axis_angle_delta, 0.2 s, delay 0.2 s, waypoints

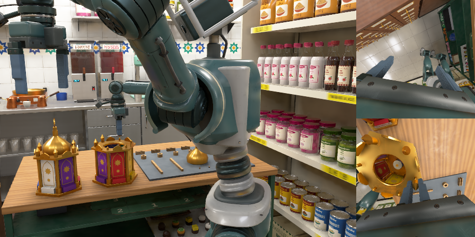R 551 -384 199, -1 0 -100, 62 -79 0, 16. L 305 359 484, 0 0 -100, 0 -100 0, 110. Base. Camera -164 897 538, 31 -93 -19, -95 -32 -1

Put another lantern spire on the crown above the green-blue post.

right position: 0.0 0.0 -1.8; rotation: 0.45 -0.58 -0.68 0.7; gripper: 0.0
left position: 0.0 0.0 -0.1
base: 0.0 0.0 0.0
